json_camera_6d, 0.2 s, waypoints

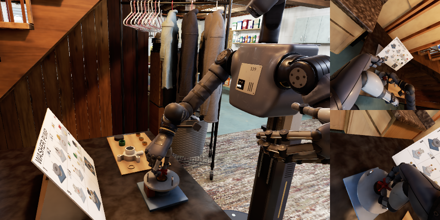R -14 223 747, -3 96 29, -52 24 -82, 7, tips 17 31 107, 18 61 108, 7 45 63, -10 43 56, -22 42 51. L 231 24 423, -50 -16 85, 77 -52 36, 96, tips 15 12 123, 21 -106 124, 4 -106 125, -13 -107 122, -28 -104 102. Base. Camera 1281, 3 -96 -29
{"right": {"position": [-0.014, 0.223, 0.747], "rotation": [0.854, 0.178, -0.489, -0.519, 0.237, -0.821], "gripper": 0.007, "thumb": [0.017, 0.031, 0.107], "index": [0.018, 0.061, 0.108], "middle": [0.007, 0.045, 0.063], "ring": [-0.010, 0.043, 0.056], "little": [-0.022, 0.042, 0.051]}, "left": {"position": [0.231, 0.024, 0.423], "rotation": [-0.382, -0.841, -0.383, 0.774, -0.517, 0.364], "gripper": 0.096, "thumb": [0.015, 0.012, 0.123], "index": [0.021, -0.106, 0.124], "middle": [0.004, -0.106, 0.125], "ring": [-0.013, -0.107, 0.122], "little": [-0.028, -0.104, 0.102]}, "base": [0.000, 0.000, 0.000]}

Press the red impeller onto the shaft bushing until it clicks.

{"right": {"position": [-0.015, 0.231, 0.749], "rotation": [0.854, 0.178, -0.488, -0.519, 0.236, -0.822], "gripper": 0.000, "thumb": [0.019, 0.039, 0.103], "index": [0.019, 0.052, 0.104], "middle": [0.007, 0.044, 0.063], "ring": [-0.010, 0.044, 0.055], "little": [-0.022, 0.042, 0.050]}, "left": {"position": [0.231, 0.024, 0.423], "rotation": [-0.382, -0.841, -0.382, 0.774, -0.517, 0.364], "gripper": 0.096, "thumb": [0.015, 0.012, 0.123], "index": [0.021, -0.106, 0.124], "middle": [0.004, -0.106, 0.125], "ring": [-0.013, -0.107, 0.122], "little": [-0.028, -0.104, 0.102]}, "base": [0.000, 0.000, 0.000]}
